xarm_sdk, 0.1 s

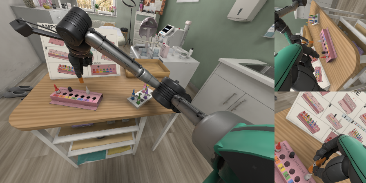R 606 -25 968, 7 13 -99, 99 -12 6, 8, tips 15 35 124, 24 58 125, 6 58 125, -10 42 56, -22 42 51. L 539 314 1008, 59 -20 -78, 32 95 -1, 61, tips 15 5 124, 15 -99 126, 6 -44 74, -10 -40 66, -21 -39 60. Base. Head -30 28. Camera 188 -45 1199, 63 -44 -65, -48 -87 12
right.set_servo_cartesian([605.9, -25.2, 967.8, 176.7, -7.9, 83.5])
right.set_gripper_position(71)
right.move_thumb(15.4, 34.6, 124.1)
right.move_index(23.8, 57.7, 125.1)
right.move_middle(6.1, 57.6, 125.3)
right.move_ring(-10.4, 42.2, 56.1)
right.move_little(-22.0, 41.8, 50.6)
left.set_servo_cartesian([539.5, 314.1, 1007.8, -179.5, 38.8, 161.7])
left.set_gripper_position(541)
left.move_thumb(15.2, 4.9, 124.4)
left.move_index(15.2, -98.7, 125.5)
left.move_middle(6.3, -43.8, 74.3)
left.move_ring(-10.0, -40.3, 65.7)
left.move_little(-21.1, -38.5, 59.5)
base.move(0.0, 0.0, 0.0)
head.move(-29.8, 28.1)

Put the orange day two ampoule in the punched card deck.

right.set_servo_cartesian([626.1, 25.6, 966.5, 176.7, -7.9, 87.5])
right.set_gripper_position(0)
right.move_thumb(16.4, 46.3, 120.9)
right.move_index(22.8, 52.7, 123.5)
right.move_middle(6.0, 52.4, 123.0)
right.move_ring(-10.6, 42.4, 56.0)
right.move_little(-21.4, 41.4, 50.7)
left.set_servo_cartesian([539.6, 314.2, 1007.8, -179.4, 38.8, 161.7])
left.set_gripper_position(543)
left.move_thumb(15.2, 5.9, 124.2)
left.move_index(14.8, -98.8, 125.5)
left.move_middle(6.3, -43.5, 73.7)
left.move_ring(-10.1, -40.3, 65.7)
left.move_little(-20.7, -38.6, 59.7)
